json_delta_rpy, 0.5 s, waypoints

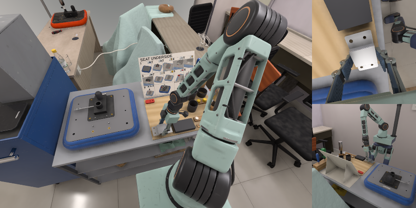R 364 -13 49, 0 24 -97, -100 0 0, 63. Base. Camera -6 118 773, 61 -14 -78, -23 -97 0

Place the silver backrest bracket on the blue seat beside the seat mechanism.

{"arm": {"position": {"x": -1.0, "y": 0.1, "z": 26.3}, "grip": 0.39}, "base": {"forward": 0.0, "left": -0.2, "turn_left": 0.0}}
